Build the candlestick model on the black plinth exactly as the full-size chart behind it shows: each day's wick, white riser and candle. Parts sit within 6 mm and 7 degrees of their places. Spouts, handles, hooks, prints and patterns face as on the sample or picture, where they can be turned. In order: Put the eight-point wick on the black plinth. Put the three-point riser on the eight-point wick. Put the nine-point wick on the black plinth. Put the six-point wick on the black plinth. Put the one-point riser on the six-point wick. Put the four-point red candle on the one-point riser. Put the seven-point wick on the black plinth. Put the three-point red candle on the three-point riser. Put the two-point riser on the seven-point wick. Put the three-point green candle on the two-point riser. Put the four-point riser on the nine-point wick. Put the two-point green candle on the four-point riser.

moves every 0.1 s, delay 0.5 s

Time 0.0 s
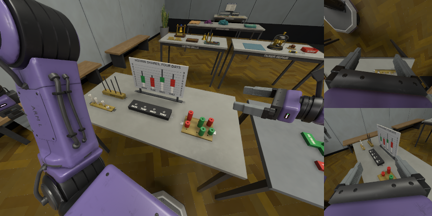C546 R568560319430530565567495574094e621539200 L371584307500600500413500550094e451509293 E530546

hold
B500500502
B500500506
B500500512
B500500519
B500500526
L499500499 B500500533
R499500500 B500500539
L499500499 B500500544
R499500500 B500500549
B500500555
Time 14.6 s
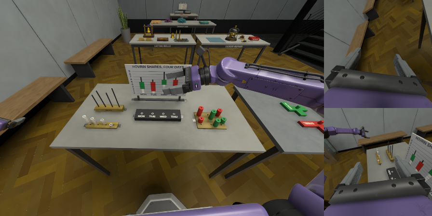C546 R503560340406530514513495599094e614539273 L295610336460548578582556508094e368561230 E496546

hold
L502500502
L506500505499501499500
L513500510499502498500
L522499517499503496500
L532499524498505495500e502495509
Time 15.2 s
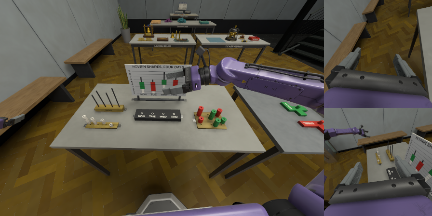C546 R503560340406530514513495599094e614539273 L295608336463546580587547513094e367564229 E496546

L542500530497506494500e502496511
L552502534496508493500e502497513
L561504538496508492500e502498516
L569506541495509491500e503500518
L577508542494508490500e503503521
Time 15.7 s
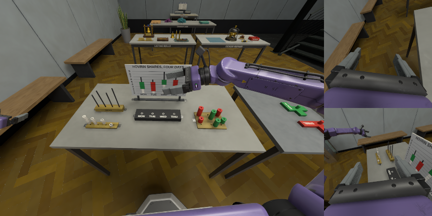C546 R503560340406530514513495599094e614539273 L300608341467548581589544510094e368562231 E496546

L583510541494508490500e504503521
L587513539494507490500e504506523
L589514536494506489500e505508523
L589515532494505489500e505512524
L587514528495503489500e505516522
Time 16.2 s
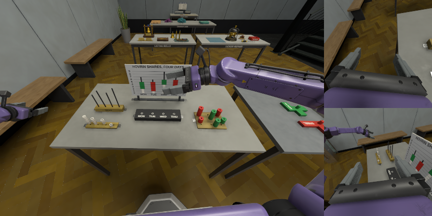C546 R503560340406530514513495599094e614539273 L323610356481556581594534499094e369562237 E496546

L583512524497502490500e505517522
L577509520498500490500e505519520
L569507517499499490500e504521516
L561504513500497491500e504520514
Re500500500 L552502510502496491500e504520511
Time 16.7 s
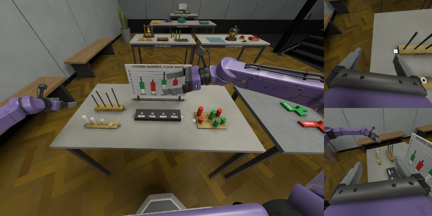C546 R503560340406530514513495599094e614539273 L356615370495564577597521489094e370565246 E496546

Re500501500 L543500508502496492500e504518508
L534499506503496493500e503515506
L525498505502496494500e503513505
L518498503502497495500e502510504
L511498502
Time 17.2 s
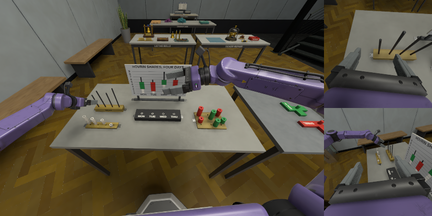C546 R503560340406530514513495599094e614539273 L382619377502566576599508491094e372572252 E496546

hold
hold
hold
hold
R506507503500504499460 L500503502500500500460
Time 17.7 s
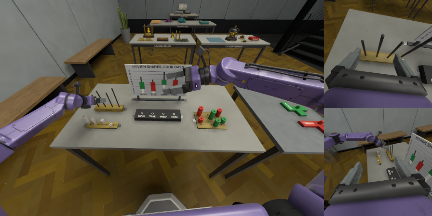C546 R503560340406530514513495599094e614539273 L392618379503563577600500496094e373577254 E496546

R513514507499508497460 L499507505500500500460
R523525512498515496465 L499512509500500500460
R531532515498519494500 L499515512500500500476
R537538517497523493500 L499516514
R539541518497524493500 L500516514
R540542519496525493500 L500515514
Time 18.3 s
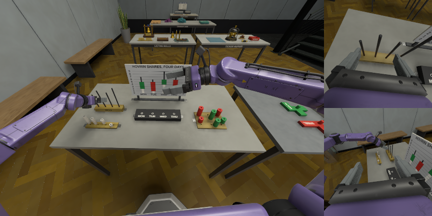C546 R503560340406531515515495599068e615539272 L393618379503563578600500496064e374577255 E496546

R541543519495525493500 L500513512
R542543519495525493500 L500511510
R542543519494525493500 L500508508
R543543518494525494500
R543543518494526494500 L500502503500500500470
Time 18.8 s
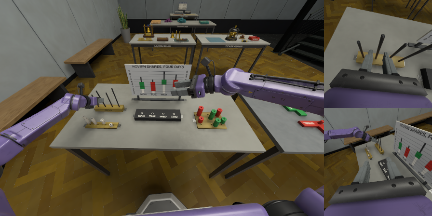C546 R515573346416538538539496592048e618536264 L392624384503563578600500496030e376579260 E496546

R544543517494526494500 L500500501
R543542517493526495500 L500499500
R543542517493525495500 L499498500
R543543516493525496500 L499497500
R544544516492525496500e472489523 L500493500
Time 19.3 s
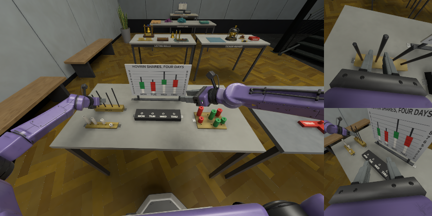C546 R531590354435548559567498575048e614529261 L392627387503563578600500496029e378580263 E496546

R543543515492525497500e471492526 L500487499
R543542514492525498500 L500478499
R540540513493524498500 L501471498
R536535511493521499500 L505466493
R528528509495517499500 L512463486500501501500
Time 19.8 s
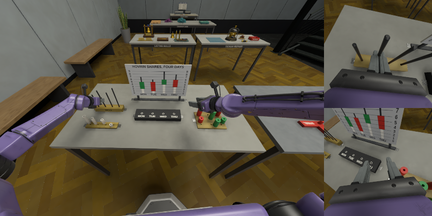C546 R547606361460557572587499549048e606524266 L392627387504563577600500496006e378580263 E496546

R518518505496511499500 L523467476500502500500
L533473468500503500500
R504503500 L547482467500504500500
R501501500500501500500 L559489469499505500500
R501500500e501502501 L569496476499506500500e502501503
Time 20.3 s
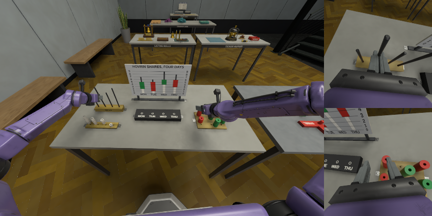C546 R563622366485565574598500520048e596524276 L393618386503563577600500496006e376577261 E496546

Re499500501 L575501482499507500500
L578504487499507500500
R500500500 L578505490500507500500
L578506492500507500500
L578506494500507500500
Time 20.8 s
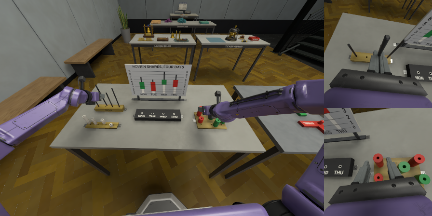C546 R566625367491567573599500512048e594524278 L409609376506563577600500491006e374574256 E496546

L579507495499507500500
L579507496499507500500
L579508495499506500500e536505538
L578507496500506500500
L578507495500507500500
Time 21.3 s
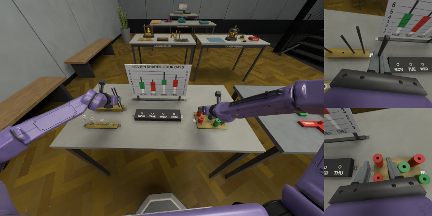C546 R566625367491567574599500512048e594524278 L438611372513564576598500483006e379575266 E496546

L578507496500507500500
L577508495500507500500
L574507495500506500500
L564506496500505500500
L551504496500504500500
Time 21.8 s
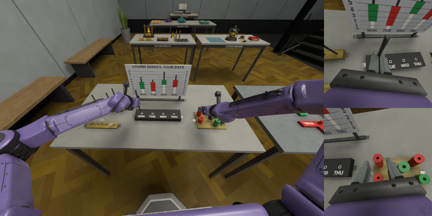C546 R566626367491567574599500512048e594524278 L468614371519565574597500474006e393576280 E496546

L533503497
hold
hold
hold
hold
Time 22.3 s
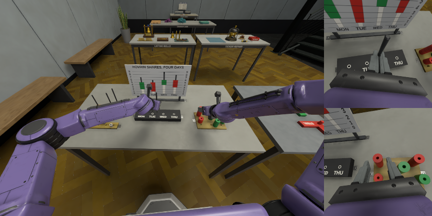C546 R566626367491567574599500512048e594524278 L496617370525565572594501467006e410577291 E496546

hold
L511500502
L523500503
L538500505
L547500506
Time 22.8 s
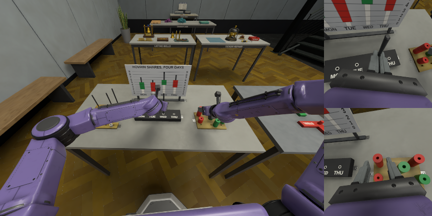C546 R566626367491567574599500512048e594524278 L502618369526565571594500465006e413577292 E496546

L545504505
L537508504
L523511502500500499500
L512513501
L505514500
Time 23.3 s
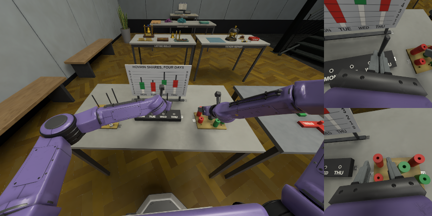C546 R566626367491567574599500512048e594524278 L511618371526565571594500465006e421577295 E496546

L501514500
hold
hold
hold
L500501500
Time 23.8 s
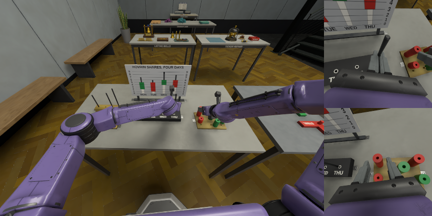C546 R566626367491567574599500512048e594524278 L521622372527565571594500465006e431579296 E496546

hold
hold
L500508500
L500514500e501512499
L500515500e501511499
L500509500500500500521e500508499
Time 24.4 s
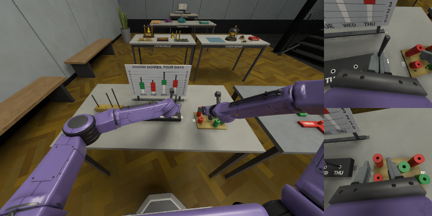C546 R566626367491567574599500512048e594524278 L521624372527565571594500465006e431580296 E496546

hold
hold
hold
hold
hold
L496495489
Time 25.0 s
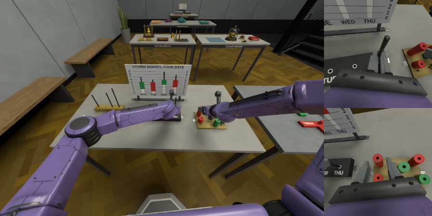C546 R566625367491567574599500512048e594524278 L521628372527565571594500465027e431583296 E496546

L491489478
L483485468
L473485463500499500500
L460490464500497500500
L447496467499495500500
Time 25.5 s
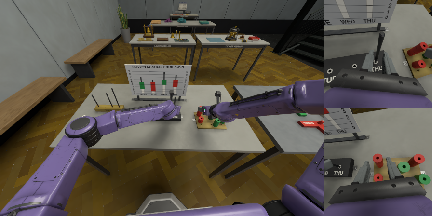C546 R566625367491567574599500512048e594524278 L521628372527565571594500465027e431583296 E496546

L435500474499493500500
L427503480499491500500
L422504485499491501500
L421505489499491501500
L420505492499491501500e444501460
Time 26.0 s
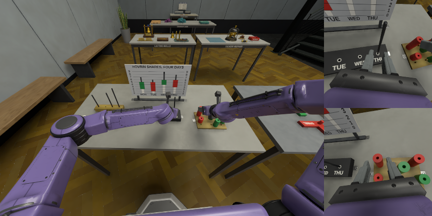C546 R566625367491567574599500512048e594524278 L512623360526565572594500466027e417579294 E496546

L419505494499490500500
L419505495499490500500
L419505495499490500500
L419506495499491501500
L420505496499491501500
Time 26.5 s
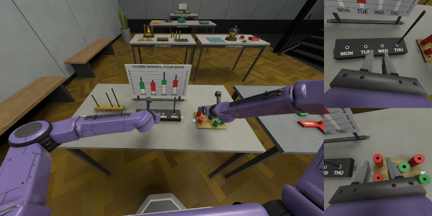C546 R566625367491567574599500512048e594524278 L485624353518565574597500476027e395577282 E496546

L420505496499491500500
L420504496500491500500
L420505496500490500500
L420505496500490500500
L420505496499490500500
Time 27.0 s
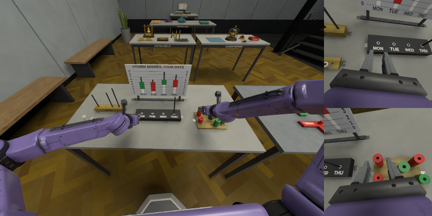C546 R566625367491567574599500512048e594524278 L454626350509566575599500488027e378577263 E496546

L421505496499491500500
L421504496499491500500
L424504495499491500500
L434504496500492500500
L447503496500494500500
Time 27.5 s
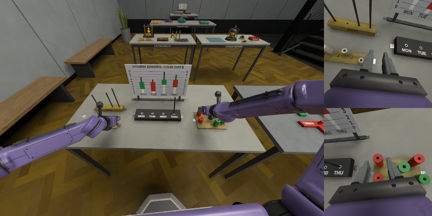C546 R566625367491567574599500512048e594524278 L423628348500566575600500501027e369576243 E496546

L466502498500496501500
hold
L493500500
hold
hold
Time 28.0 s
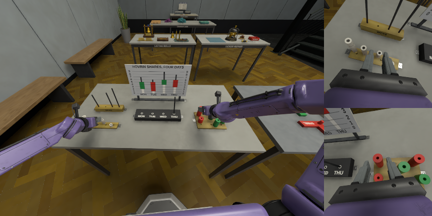C546 R566625367491567574599500512048e594524278 L395630346492567574599499512027e367575230 E496546

hold
L498510507
L497520515
L497527520
L498527520
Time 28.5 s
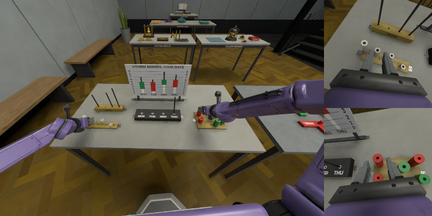C546 R566625367491567574599500512048e594524278 L388630346489567573599500514027e367575228 E496546

L499518514
L499510507500500500481
hold
L500500500
hold
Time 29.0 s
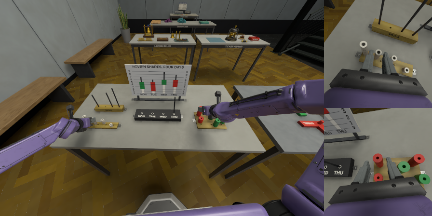C546 R566625367491567574599500512048e594524278 L387636351489567573599500514027e367576234 E496546

L500498500
L500491500
L501481500
L507468501500501500500
L516460502500502500500
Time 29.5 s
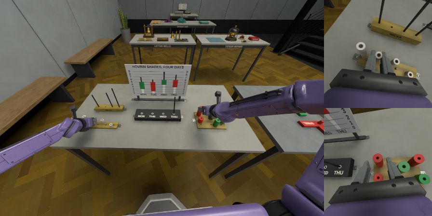C546 R566625367491567574599500512048e594524278 L387639353489567573599500514017e368576237 E496546

L531457504500503500500e502496504
L544459505500504500500e503497512
L557466506500506500500e504497521
L565471507500507500500e506496528
L570477507500507500500e508496534
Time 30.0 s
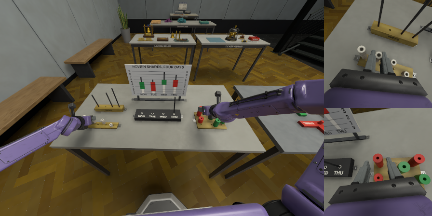C546 R566625367491567574599500512048e594524278 L389631353490567573599500514017e368575236 E496546

L572480507500507500500e511496538
L573482508500507500500
L573484507500508500500
L573485507500508499500
L573485507501508499500
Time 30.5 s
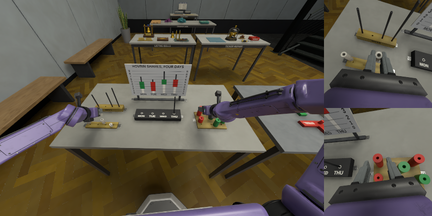C546 R566625367491567574599500512048e594523278 L409618355495567574600500507017e369573243 E496546

L573485507501508500500
L574485507500508500500
L574485507500508500500e535493544
L574485507500507500500
L574486507500507500500
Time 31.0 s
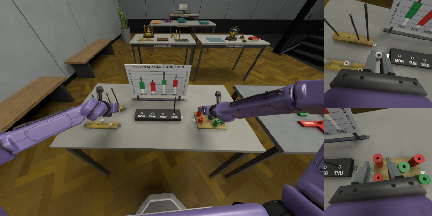C546 R566625367491567574599500512048e594524278 L437612359502567574600500497017e376571260 E496546

L574486507500507500500
L573485507500508500500
L573485507501508499500
L572485507501508499500
L569486506501507499500
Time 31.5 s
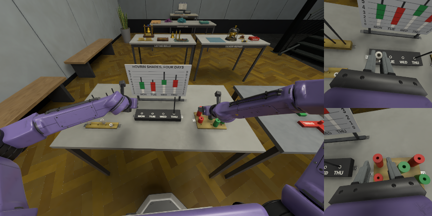C546 R566626367491567574599500512048e594524278 L465606362509567573599500487017e389568277 E496546

L560488505500506500500
L548490504500505500500
L531493502
hold
hold
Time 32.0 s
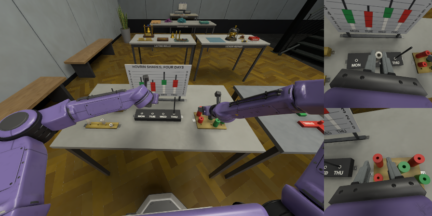C546 R566626367491567574599500512048e594524278 L493601366517567572597500477017e408565290 E496546

hold
L500500500
hold
L501499501
L507493503
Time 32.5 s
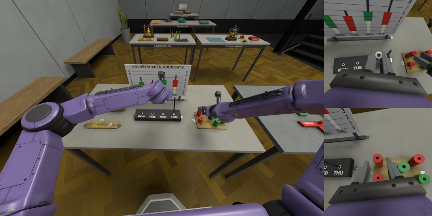C546 R566626367491567574599500512048e594524278 L505598367520567571596500473017e418563293 E496546

L515486507
L527481512
L535480516
L535489515
L529498512
L518507508
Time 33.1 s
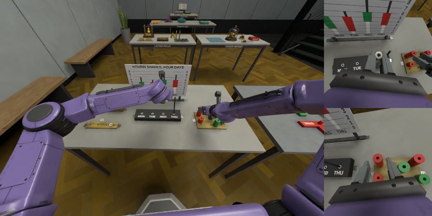C546 R566625367491567574599500512048e594524278 L507597368520567571596500473017e420562294 E496546

L509512504e509511502
L503514501
L501514500
hold
L500506500
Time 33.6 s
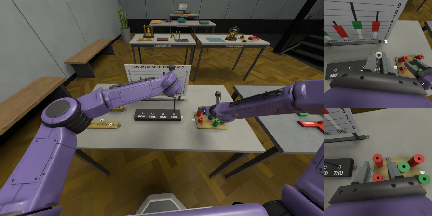C546 R566626367491567574599500512048e594524278 L518593373520568571596500473017e433561296 E496546

hold
hold
hold
hold
L502508498
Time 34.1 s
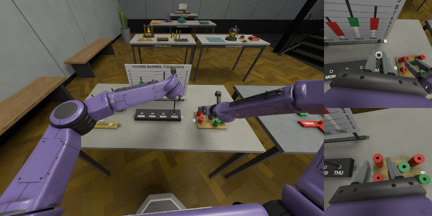C546 R566625367491567574599500512048e594524278 L519598373520567571596500473017e433564296 E496546

L503518496
L504533495
L503544495
L502555497
L501561498
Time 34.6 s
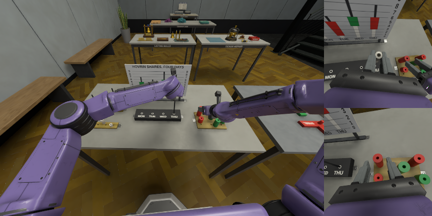C546 R566625367491567574599500512048e594524278 L519598373520567571596500473017e433564296 E496546

L500563499
L500560499
L500549499
L500537499
L500522499
